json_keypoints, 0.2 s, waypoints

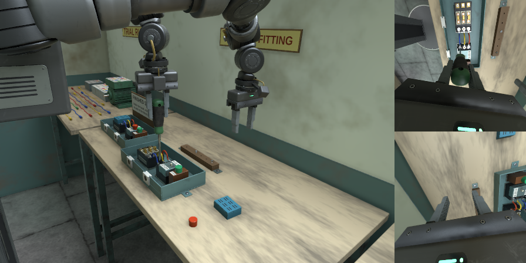R 617 -149 982, 0 0 -100, -100 -7 0, 54. L 370 -55 1039, 1 0 -100, 98 -22 1, 34. Camera 73 -736 1272, 50 78 -36, 85 -53 2
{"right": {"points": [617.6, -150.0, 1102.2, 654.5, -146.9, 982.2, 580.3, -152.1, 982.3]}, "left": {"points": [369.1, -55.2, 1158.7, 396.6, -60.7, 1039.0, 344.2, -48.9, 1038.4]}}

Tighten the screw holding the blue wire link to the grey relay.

{"right": {"points": [618.3, -149.6, 1101.8, 655.1, -146.5, 981.7, 580.9, -151.7, 981.8]}, "left": {"points": [369.4, -53.8, 1153.6, 377.1, -60.9, 1033.6, 362.6, -46.5, 1033.6]}}
